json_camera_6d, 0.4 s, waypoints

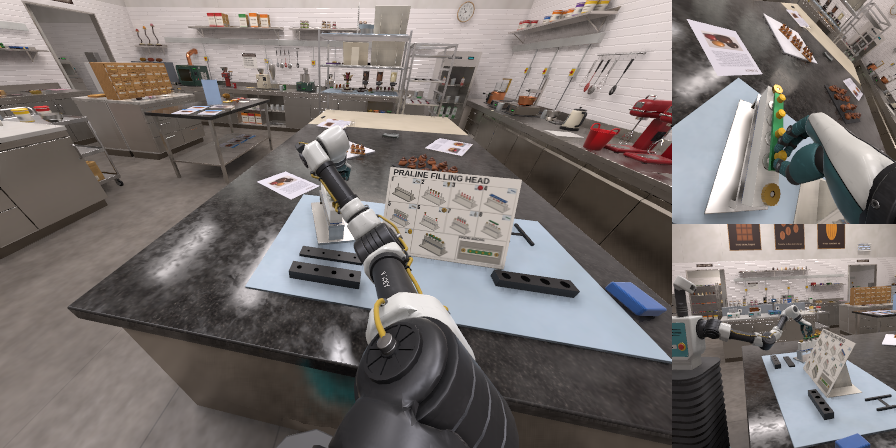R -9 -123 806, -3 81 59, 17 -57 80, 7, tips 15 36 124, 24 56 125, 6 58 125, -10 43 56, -22 42 51. Base. Head -58 34. Camera 564, 3 -81 -58
{"arm": {"position": [-0.009, -0.123, 0.806], "rotation": [-0.985, -0.127, 0.119, 0.171, -0.572, 0.802], "gripper": 0.007, "thumb": [0.015, 0.036, 0.124], "index": [0.024, 0.056, 0.125], "middle": [0.006, 0.058, 0.125], "ring": [-0.010, 0.043, 0.056], "little": [-0.022, 0.042, 0.051]}, "base": [0.000, 0.000, 0.000], "head": [-1.016, 0.599]}

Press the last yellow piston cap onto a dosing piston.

{"arm": {"position": [-0.010, -0.119, 0.808], "rotation": [-0.985, -0.127, 0.119, 0.171, -0.572, 0.802], "gripper": 0.000, "thumb": [0.018, 0.060, 0.114], "index": [0.021, 0.046, 0.121], "middle": [0.006, 0.045, 0.119], "ring": [-0.010, 0.043, 0.056], "little": [-0.022, 0.042, 0.051]}, "base": [0.000, 0.000, 0.000], "head": [-1.016, 0.599]}
